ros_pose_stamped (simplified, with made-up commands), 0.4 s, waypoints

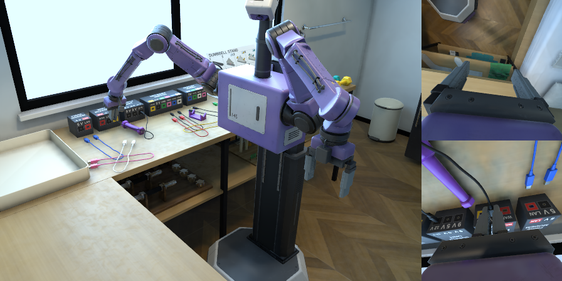R 349 -693 89, 0 -41 -91, 100 0 0, 11. L 329 485 277, 0 0 -100, 0 100 0, 94. Base. Camera 1080 901 801, -58 -68 -45, -76 65 0
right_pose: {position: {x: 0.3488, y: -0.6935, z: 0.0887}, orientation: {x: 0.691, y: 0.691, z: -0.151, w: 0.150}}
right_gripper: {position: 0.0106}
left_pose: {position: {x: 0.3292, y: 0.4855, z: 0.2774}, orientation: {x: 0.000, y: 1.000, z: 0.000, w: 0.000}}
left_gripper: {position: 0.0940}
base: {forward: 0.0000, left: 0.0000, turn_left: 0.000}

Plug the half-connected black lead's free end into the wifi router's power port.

right_pose: {position: {x: 0.3475, y: -0.6950, z: 0.0767}, orientation: {x: 0.692, y: 0.690, z: -0.150, w: 0.151}}
right_gripper: {position: 0.0000}
left_pose: {position: {x: 0.3290, y: 0.4861, z: 0.2771}, orientation: {x: 0.000, y: 1.000, z: 0.000, w: 0.000}}
base: {forward: -0.0001, left: 0.0000, turn_left: 0.000}
